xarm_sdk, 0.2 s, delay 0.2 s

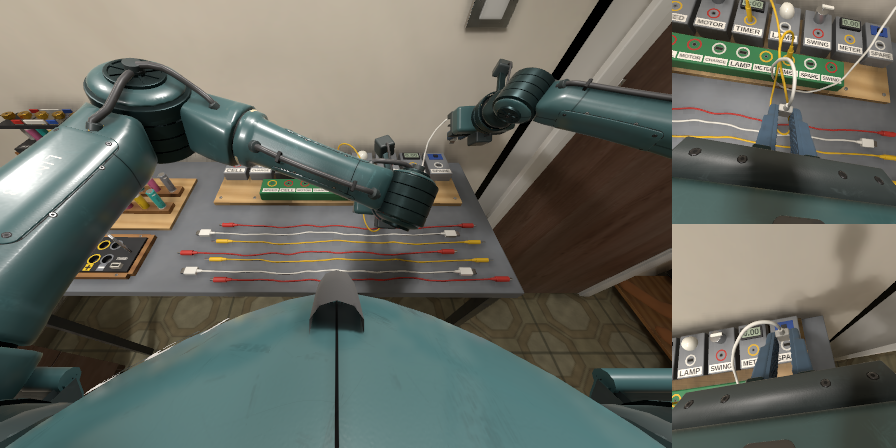R 632 -292 145, 69 -1 -72, 2 -100 4, 16. L 447 -87 102, 68 -1 -74, -6 -100 -4, 16. Base. Head 0 52. Camera 105 0 465, 62 0 -79, 0 -100 0
right.set_servo_cartesian([632.2, -291.8, 145.1, 176.9, -43.4, 3.4])
right.set_gripper_position(122)
left.set_servo_cartesian([447.2, -86.7, 102.3, -176.8, -42.5, -5.9])
left.set_gripper_position(122)
base.move(0.0, 0.0, 0.0)
head.move(0.1, 51.9)

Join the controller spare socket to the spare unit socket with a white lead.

right.set_servo_cartesian([635.6, -290.3, 95.0, 179.9, -45.4, -0.5])
right.set_gripper_position(4)
left.set_servo_cartesian([445.1, -99.2, 101.9, -180.8, -45.6, -0.6])
left.set_gripper_position(1)
base.move(-0.1, 0.0, 0.0)
